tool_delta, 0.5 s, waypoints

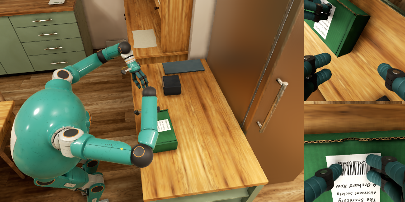R -29 959 772, 1 100 0, -18 0 98, 30, tips 0 -24 146, 12 23 147, -12 23 147. L -83 863 988, 38 79 -48, -49 61 62, 60, tips 0 39 146, 12 -38 146, -12 -38 146. Base. Camera 1898, -2 71 71, 100 3 0

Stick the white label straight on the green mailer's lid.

R500490478498500500499t500501500i500499499m500500500 L499500500500500500501t500500500i500500500m500500500 B500500500
